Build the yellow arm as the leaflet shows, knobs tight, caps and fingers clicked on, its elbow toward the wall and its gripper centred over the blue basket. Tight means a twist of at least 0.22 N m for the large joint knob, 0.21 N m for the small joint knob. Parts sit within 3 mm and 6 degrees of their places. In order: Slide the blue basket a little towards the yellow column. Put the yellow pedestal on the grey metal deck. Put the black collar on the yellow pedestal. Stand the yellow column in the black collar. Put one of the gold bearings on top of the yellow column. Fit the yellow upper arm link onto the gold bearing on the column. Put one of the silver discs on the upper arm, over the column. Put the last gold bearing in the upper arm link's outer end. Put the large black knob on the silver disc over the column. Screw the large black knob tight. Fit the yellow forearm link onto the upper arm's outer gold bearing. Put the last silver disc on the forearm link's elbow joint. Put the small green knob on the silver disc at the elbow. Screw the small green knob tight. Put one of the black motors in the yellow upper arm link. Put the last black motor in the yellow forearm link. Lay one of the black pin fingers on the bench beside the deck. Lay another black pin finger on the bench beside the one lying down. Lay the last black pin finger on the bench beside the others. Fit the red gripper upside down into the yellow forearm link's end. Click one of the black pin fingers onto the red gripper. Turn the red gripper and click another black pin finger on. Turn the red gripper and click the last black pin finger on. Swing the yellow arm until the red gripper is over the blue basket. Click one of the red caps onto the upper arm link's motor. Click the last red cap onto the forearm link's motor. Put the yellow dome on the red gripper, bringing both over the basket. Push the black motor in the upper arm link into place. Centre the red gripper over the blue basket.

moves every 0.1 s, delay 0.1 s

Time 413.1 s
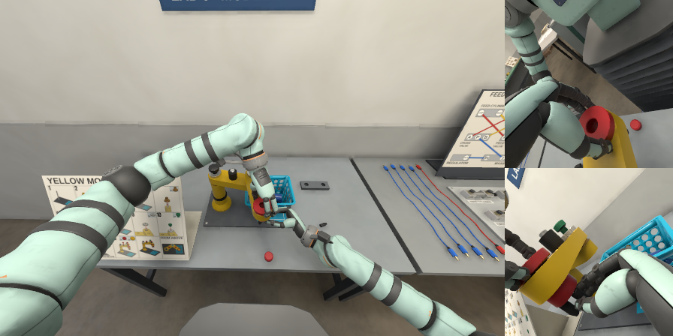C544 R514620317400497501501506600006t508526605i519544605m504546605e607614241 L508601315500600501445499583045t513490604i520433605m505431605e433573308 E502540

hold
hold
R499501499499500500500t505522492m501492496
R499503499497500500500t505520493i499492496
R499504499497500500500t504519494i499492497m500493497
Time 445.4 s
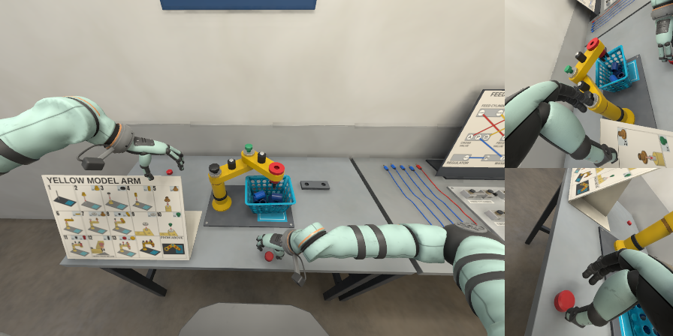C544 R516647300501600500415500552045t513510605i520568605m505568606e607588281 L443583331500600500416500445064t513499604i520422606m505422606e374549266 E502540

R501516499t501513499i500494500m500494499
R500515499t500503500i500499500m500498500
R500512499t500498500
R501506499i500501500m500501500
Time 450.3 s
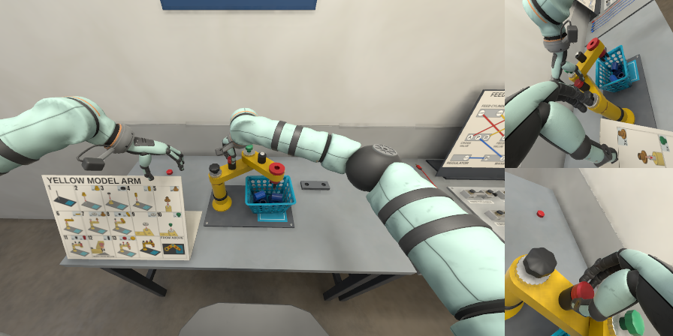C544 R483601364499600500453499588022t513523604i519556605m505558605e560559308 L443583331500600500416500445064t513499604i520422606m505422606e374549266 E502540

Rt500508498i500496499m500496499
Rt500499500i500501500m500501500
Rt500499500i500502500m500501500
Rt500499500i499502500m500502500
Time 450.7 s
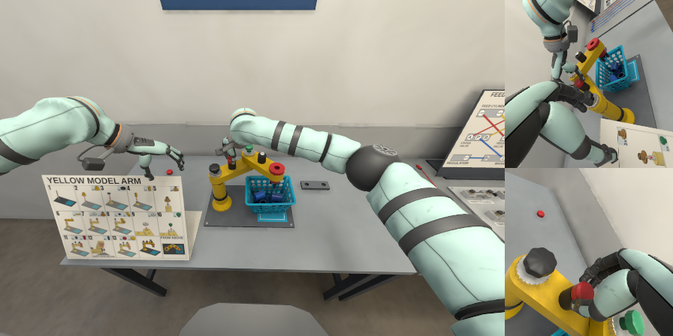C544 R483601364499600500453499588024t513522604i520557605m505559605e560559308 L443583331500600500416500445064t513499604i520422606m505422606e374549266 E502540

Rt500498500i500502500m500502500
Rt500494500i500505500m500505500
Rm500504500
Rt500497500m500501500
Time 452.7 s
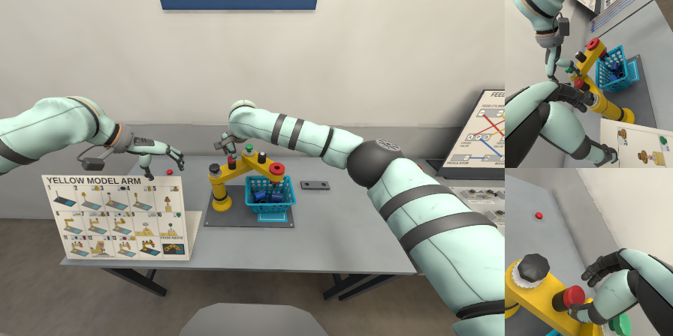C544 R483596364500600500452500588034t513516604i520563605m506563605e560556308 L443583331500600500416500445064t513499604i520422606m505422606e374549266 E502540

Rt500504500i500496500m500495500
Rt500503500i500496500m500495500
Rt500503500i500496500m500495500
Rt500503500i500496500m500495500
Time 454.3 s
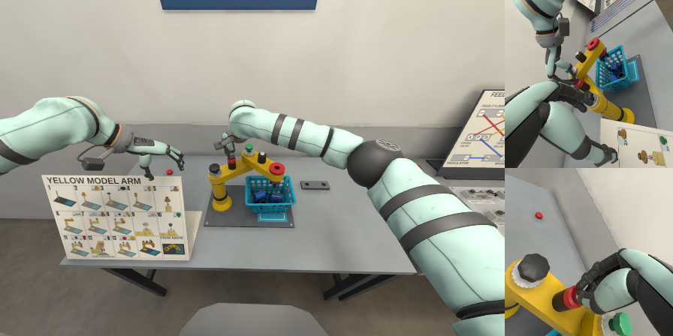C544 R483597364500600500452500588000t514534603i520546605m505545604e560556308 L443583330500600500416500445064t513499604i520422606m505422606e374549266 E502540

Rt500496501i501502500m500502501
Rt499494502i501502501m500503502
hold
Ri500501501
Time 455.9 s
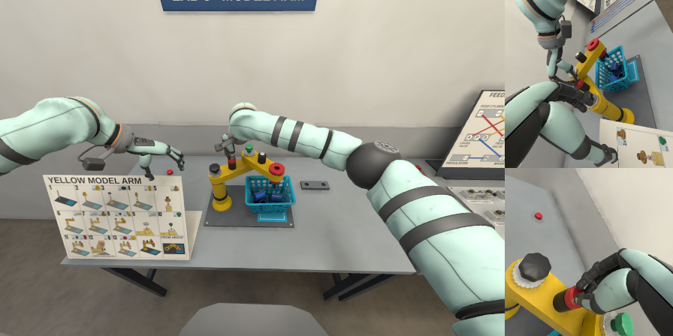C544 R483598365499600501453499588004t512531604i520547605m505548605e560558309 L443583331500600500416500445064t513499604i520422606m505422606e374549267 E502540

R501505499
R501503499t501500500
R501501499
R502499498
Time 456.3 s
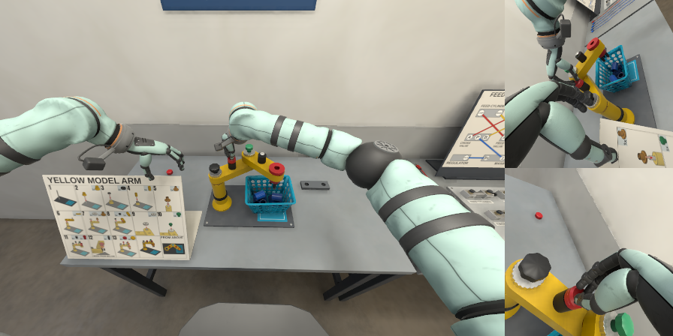C544 R483597364500600501453499588004t512530604i520547605m505548605e560557308 L443584331500600500416500445064t513499604i520422606m505422606e374549267 E502540

R502494498t501501500i500502500
R501490498
R501492498i500501500
Ri500499500
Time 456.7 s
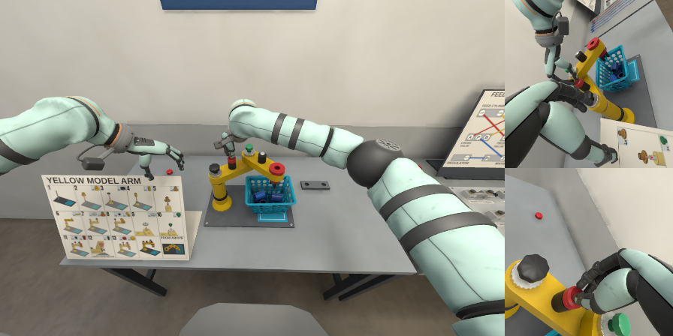C544 R483596364500600500453500588004t513531604i520548605m505548605e560556308 L443583331500600500416500445064t513499604i520422606m505422606e374549266 E502540

Ri500499500
R501498499
R501496499t500497500i500503500m500503500
R501486499t499491500i500509500m500509500
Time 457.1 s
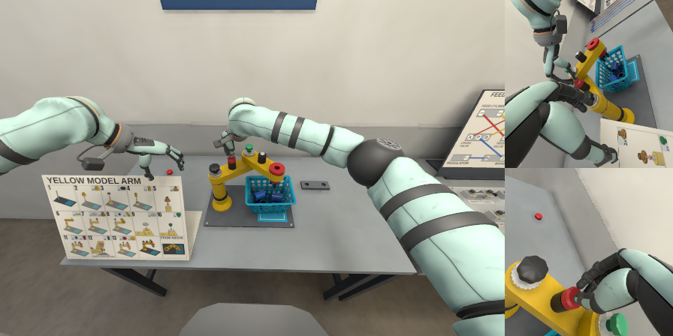C544 R483595364500600500452500588004t513531604i520548605m505548605e560556308 L443583331500600500416500445064t513499604i520422606m505422606e374549266 E502540

R501473499t500486500i500514500m500514500
R502462498t500485500i500515500m500515500
R502454498m500510500
R501451499
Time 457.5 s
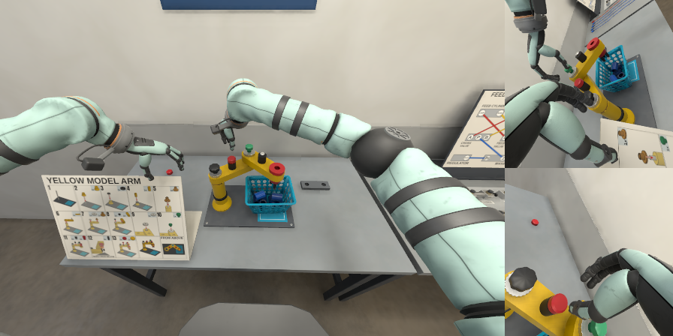C544 R483582364500600500453500588033t513517604i520563605m505563605e560550308 L443583330500600500416500445064t513499604i520422606m505422606e374549266 E502540

R501453499
R501463498
R501474498
R501485499
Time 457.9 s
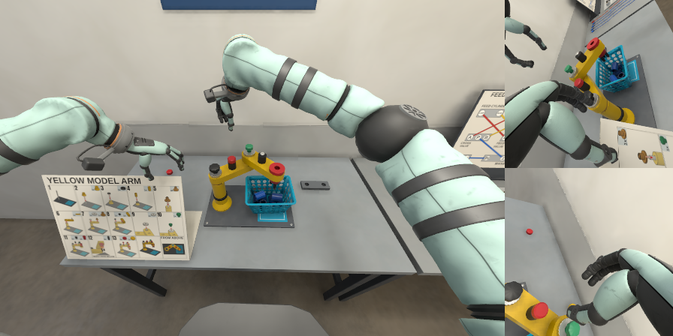C544 R483566364500600500453500588040t513513604i520566605m505566605e557540307 L443583331500600500416500445064t513499604i520422606m505422606e374549266 E502540

hold
hold
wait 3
R501498497
hold
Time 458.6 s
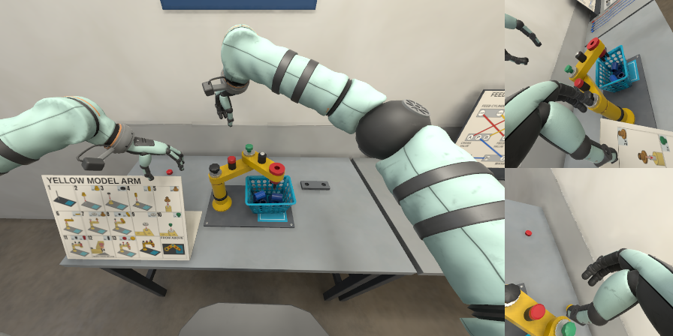C544 R483562364500600500453500588040t513513604i520566605m505566605e556538307 L443583330500600500416500445064t513499604i520422606m505422606e374549266 E502540

hold
hold
B501501503
B504506511
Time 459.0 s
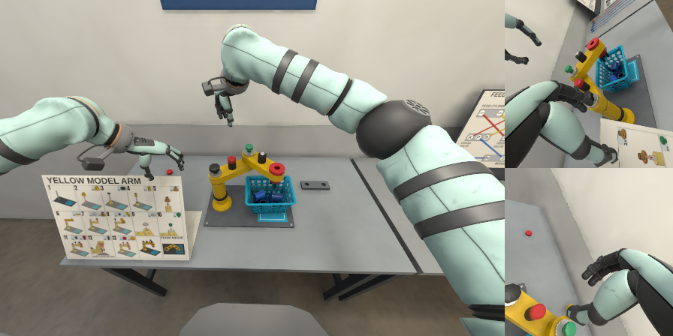C544 R483562363500600500453500588040t513513604i520566605m505566605e556538307 L443583331500600500416500445064t513499604i520422606m505422606e374549266 E502540

R501499499 B508512523
B512518535
B516524545
B519529555
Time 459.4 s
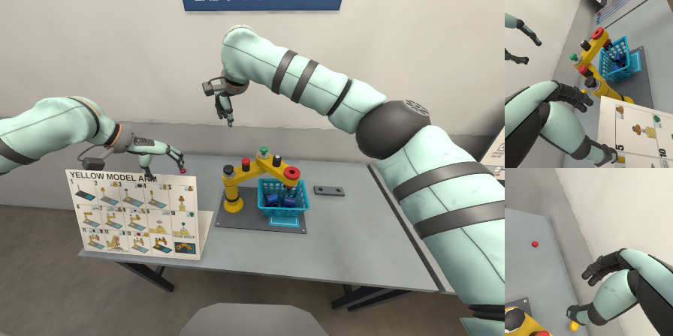C544 R482562364500600500453500588040t513513604i520566605m505566605e557538305 L442583331499600500416499445064t513499604i520422606m505422606e375549268 E502540

B521533563
B523537569
R499497497500500500500 B524539573
B524540575
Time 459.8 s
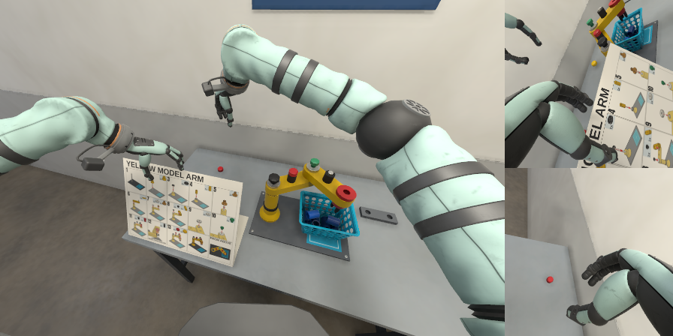C544 R483562363500600500453500588040t513513604i520566605m505566605e560538303 L442583330499600500416500445064t513499604i520422606m505422606e377549267 E502540

B524540575
R501498497 B524539574
B523537570
B521534563
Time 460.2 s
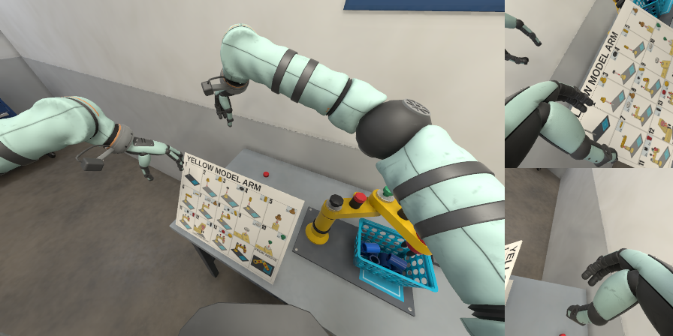C544 R483562363500600500452500588040t513513604i520566605m505566605e561537303 L443584330500600500416500445064t513499604i520422606m505422606e377548267 E502540

B519530556
B516524547
B512518536
B508513525
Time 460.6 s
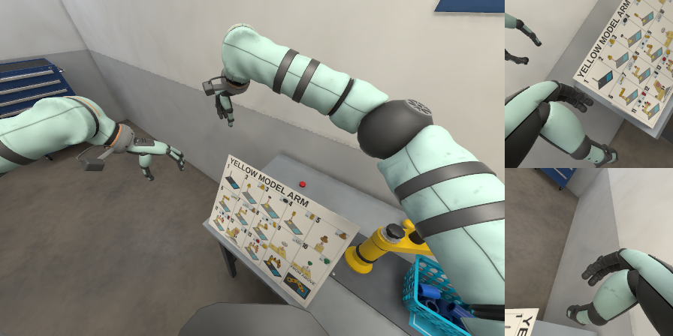C544 R483562363500600500453500588040t513513604i520566605m505566605e560537304 L443584330500600500416500445064t513499604i520422606m505422606e377548266 E502540

B504507512
hold
hold
hold
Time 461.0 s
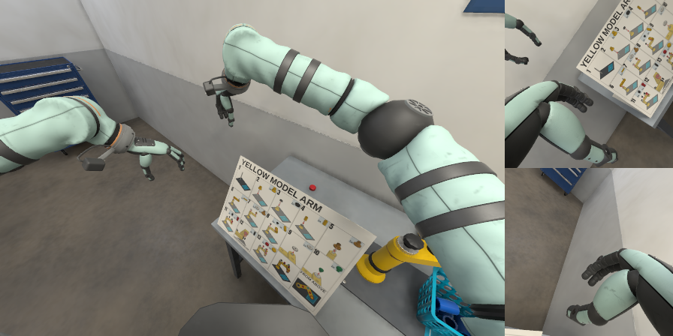C544 R484562363500600500453500588040t513513604i520566605m505566605e558538307 L443583330500600500416500445064t513499604i520422606m505422606e375549266 E502540

hold
hold
hold
hold
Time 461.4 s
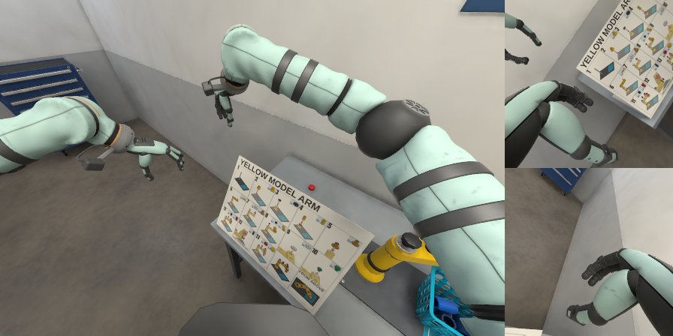C544 R483562364500600500453500588040t513513604i520566605m505566605e556538307 L443584331500600500416500445064t513499604i520422606m505422606e374549266 E502540

hold
R505499498t500499500
R515501498500501500500t500497500i500503500m500503500
R526506497500502500500
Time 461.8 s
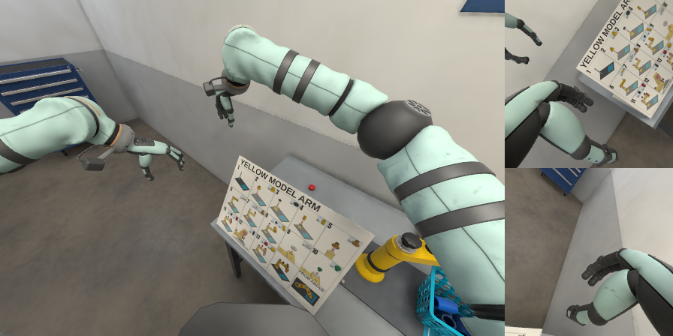C544 R484562363500600500453500588040t513513604i520566605m505566605e557538307 L443583330500600500416500445064t513499604i520422606m505422606e374549266 E502540

R535516497500506500500
R539526497500509500500
R540531497500511500500
R539533497499512500500
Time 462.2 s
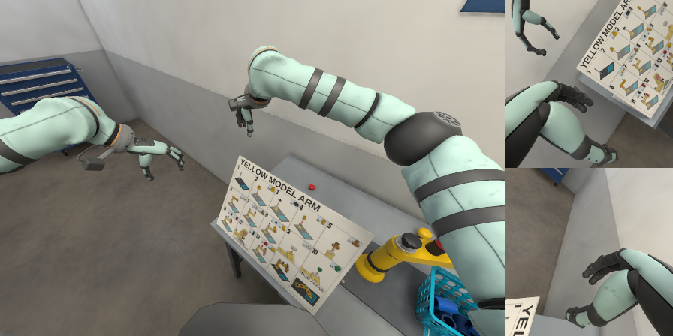C544 R499572363500600501462499593045t513511604i520569605m505569605e571542307 L443583331500600500416500445064t513499604i520422606m505422606e374549266 E502540

R538534498499513500500
R537534499500514500500
R537534500500515499500
R537534501499515499500
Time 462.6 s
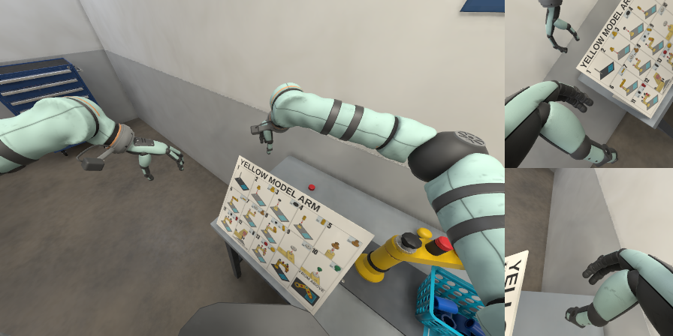C544 R513585362499600501479499598045t513511604i520569605m505569605e585550304 L443583331500600500416500445064t513499604i520422606m505422606e374549266 E502540

R537534502499515500500
R537534503500516500500
R536534505500516500500
R536534506500516500500
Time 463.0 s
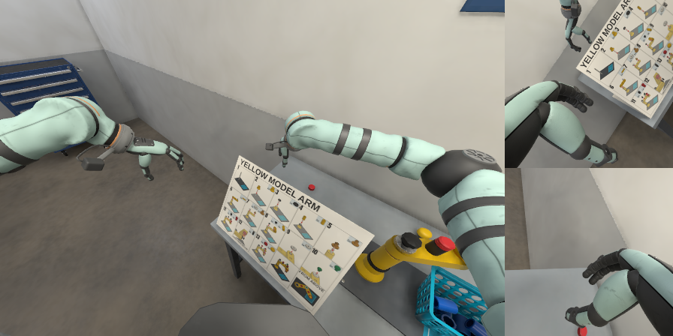C544 R531603364500600500506500600046t513511604i520569605m505569605e593557300 L443583331500600500416500445064t513499604i520422606m505422606e374549266 E502540

R536533507500516499500
R536533508500515499500
R535534509500514500500
R535534510501514500500
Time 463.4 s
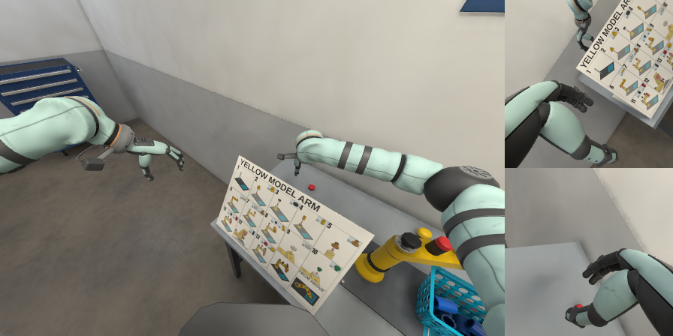C544 R547619368500600499529501596046t513511604i520569605m505569605e597564297 L443583331500600500416500445064t513499604i520422606m505422606e374549266 E502540

R534534511501513500500
R534533512501512500500
R534533512501510500500
R532532510500508500500
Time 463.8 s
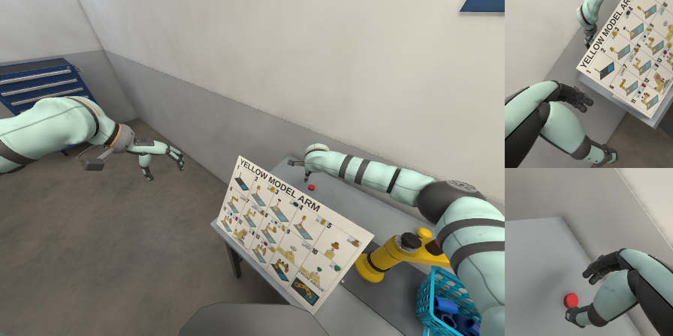C544 R563635373500600500547500588046t513510604i520569605m505569605e598572295 L443583331500600500416500445064t513499604i520422606m505422606e374549266 E502540

R525525508
R517517506501502499500e494506501
R509508502
R503500500501500500500
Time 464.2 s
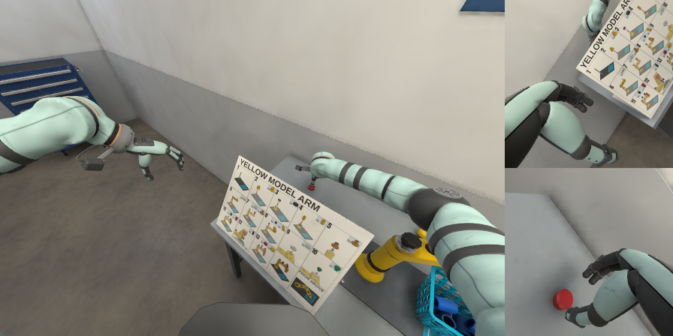C544 R572645377500600500553500585046t513510604i520569605m505569605e595577295 L443583330499600500416500445064t513499604i520422606m505422606e373549266 E502540

hold
hold
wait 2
R499499500
hold
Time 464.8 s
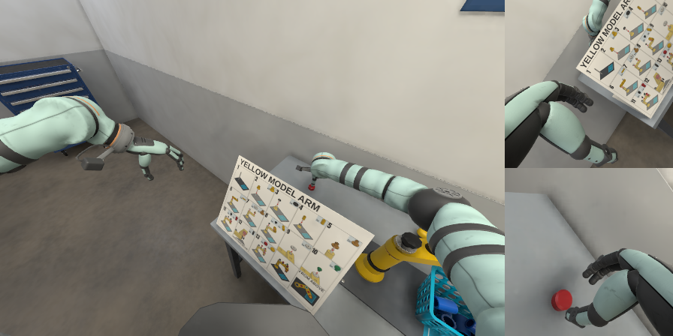C544 R573645377500600500553500585046t513510604i520569605m505569605e596577295 L443583330500600500416500445064t513499604i520422606m505422606e374549266 E502540

hold
hold
R500506499
R499514499t500503500i500497500m500497500
R499517499t500505500i500498500m500498500
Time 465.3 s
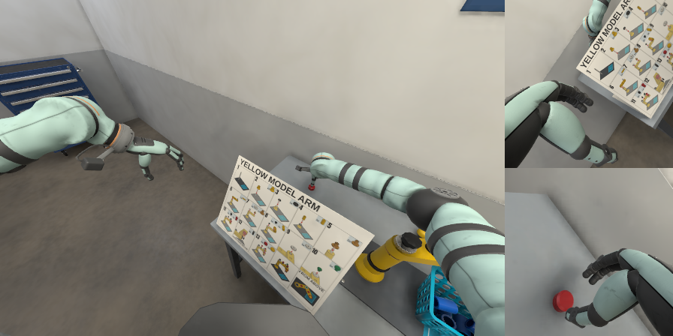C544 R572647377500600500553500585046t513510604i520569605m505569605e594578295 L443583330500600500416500445064t513499604i520422606m505422606e374549266 E502540

R499517499t501514499i500494500m500494499
R499515499t500503500i500499500m500498500
R501511498t500497500i500499500
R501505498
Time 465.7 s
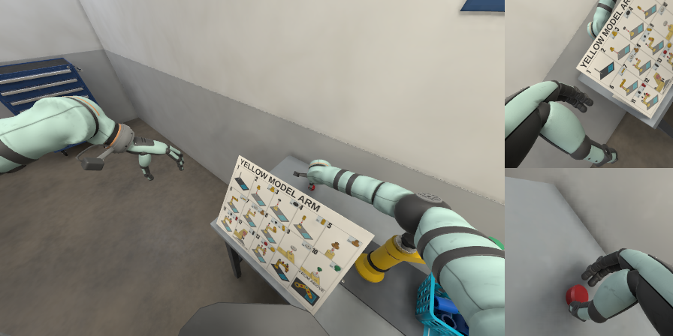C544 R572655377500600500553500585032t513519604i520564605m505564605e591582295 L443583330500600500416500445064t513499604i520422606m505422606e374549266 E502540

hold
hold
Rt500502500i500497500m500497500
R500499499t500508500i500492500m500492500
Rt500507500i500493500m500494500
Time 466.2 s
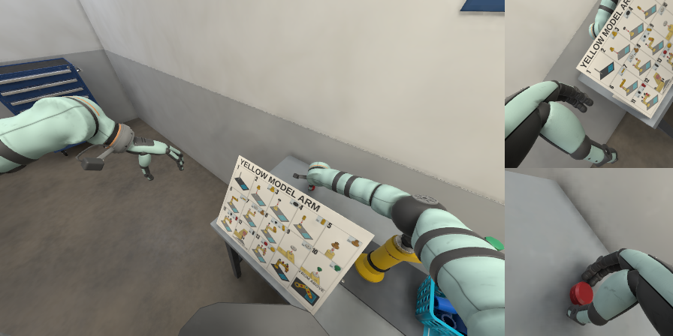C544 R572656377500600500553500585038t513514604i520564605m505564605e590583295 L443583330500600500416500445064t513499604i520422606m505422606e374549266 E502540

Rt500509499m500496499
Rt502520494i499491497m500491496
Rt503528489i498487496m499486494
R501496499
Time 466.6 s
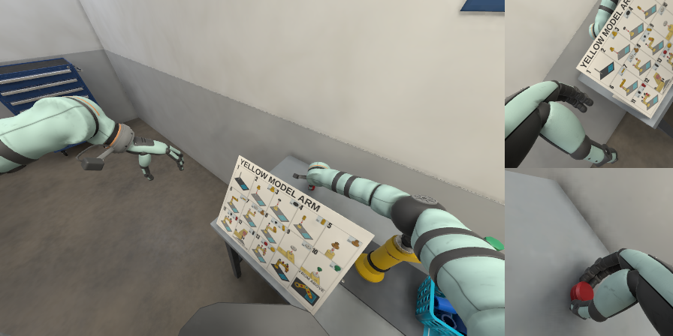C544 R572657377500600500553500585024t513522604i520557605m505559605e590583295 L443583330500600500416500445064t513499604i520422606m505422606e374549266 E502540

R501485499t502526490i498486496m499485495
R500473498t501520494i499489497m500487496
R499461496500497501500t501520493e517479500
R498452494500494500500t501524491i499487496m500486495e521473498
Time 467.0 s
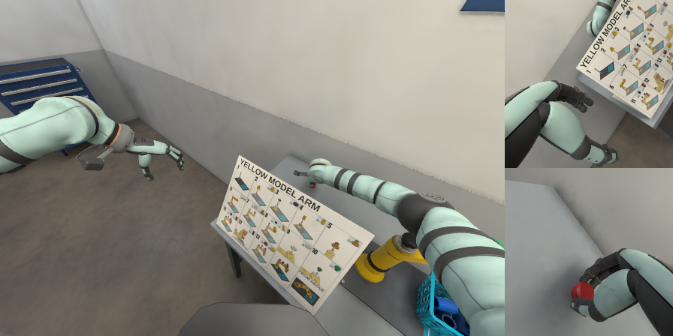C544 R572652377500600500553500585022t514523604i520557605m504558605e593580295 L443583330500600500416500445064t513499604i520422606m505422606e374549266 E502540

R496448490500491500500t502528489i498486496m500485494e522472496
R494446487499489500500t502530487i498485495m500483493
R492446485499487500500
R491447484499486500500
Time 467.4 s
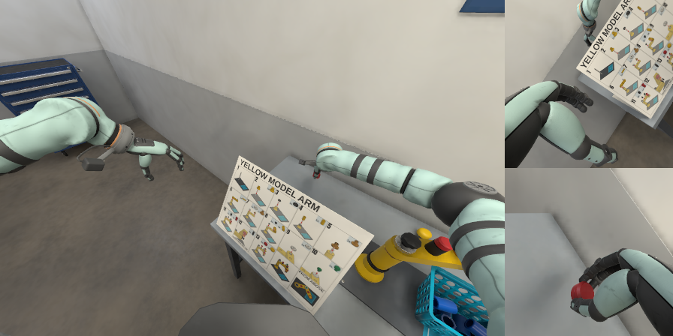C544 R570629374500600501542499591021t513523604i520556605m504558605e603568293 L443584331500600500416500445064t513499604i520422606m505422606e373549266 E502540

R491448483499485501500
R491448482499485501500
R490448482499485500500
R490448482499486500500
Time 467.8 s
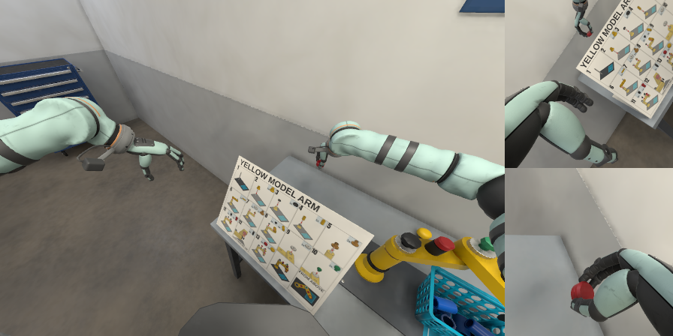C544 R566607367500600501521499598021t513523604i521556605m505558605e612557288 L443584331500600500416500445064t513499604i520422606m505422606e374549266 E502540

R490448482499487500500
R491450482499489500500
R493459485500493501500
R494470489500497501500
